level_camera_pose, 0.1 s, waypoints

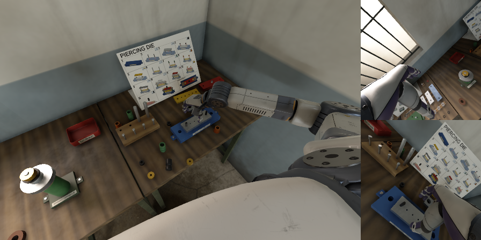R 58 577 461, 1 100 0, -68 0 73, 70, tips 15 4 124, 24 89 126, 6 89 126, -10 40 66, -21 39 60. L -595 132 -3, 0 100 0, 41 0 -91, 96, tips 15 12 123, 21 -106 124, 4 -106 125, -13 -107 122, -28 -104 102. Base. Head -24 53. Camera 1512, 0 80 60, 100 0 0
R514644365501600500432500573070t500500500i500500500m500500500r500500500l500500500 L351533249500600500541500409096t500500500i500500500m500500500r500500500l500500500 B500500500 E500500

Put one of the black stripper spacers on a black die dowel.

R507644365500600500419500559070t500499500l501501500 B500500501
